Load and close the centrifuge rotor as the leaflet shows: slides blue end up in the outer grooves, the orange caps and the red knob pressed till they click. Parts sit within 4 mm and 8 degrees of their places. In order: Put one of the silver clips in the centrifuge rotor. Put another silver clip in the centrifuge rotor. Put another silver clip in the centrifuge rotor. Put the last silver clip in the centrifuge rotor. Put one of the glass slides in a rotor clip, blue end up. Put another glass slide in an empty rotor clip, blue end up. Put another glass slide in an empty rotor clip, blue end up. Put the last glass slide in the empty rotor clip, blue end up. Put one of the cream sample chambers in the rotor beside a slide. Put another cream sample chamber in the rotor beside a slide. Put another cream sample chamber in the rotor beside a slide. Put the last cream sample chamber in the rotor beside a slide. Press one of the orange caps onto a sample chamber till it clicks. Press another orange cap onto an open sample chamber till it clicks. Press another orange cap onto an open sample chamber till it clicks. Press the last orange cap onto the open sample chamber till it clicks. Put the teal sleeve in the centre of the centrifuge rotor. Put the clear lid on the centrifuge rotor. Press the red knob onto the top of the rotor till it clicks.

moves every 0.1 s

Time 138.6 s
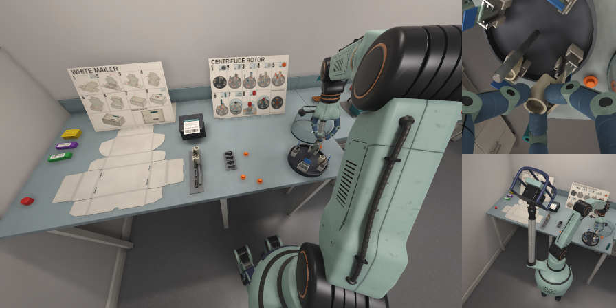C553 R593617362516594469560516579017t500483645i513507645m485508645e559523305 E483553

R501509501t499512495
Rt499512494
hold
Rt499513494i493496497m514487491
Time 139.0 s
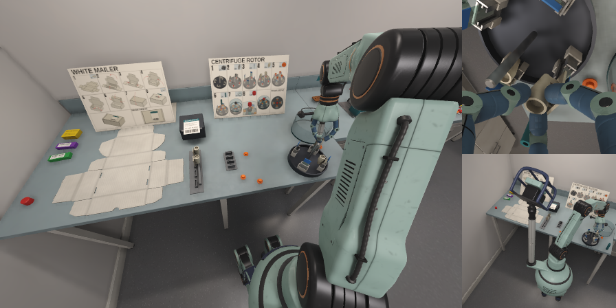C553 R593618362516594469560516579017t500483645i513507645m485508645e559524306 E483553

Rt499513493i492495496m515487490
R500502501t499513493
R499503501500500501500t499513493
R499504501t499513494
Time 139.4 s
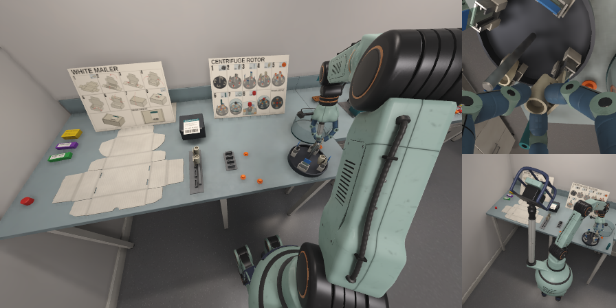C553 R593619363515594469560516579017t500483645i513507645m485508645e559524307 E483553

R500505500
R500506500
R500506500
R500506500t499513493i493496496m514486490
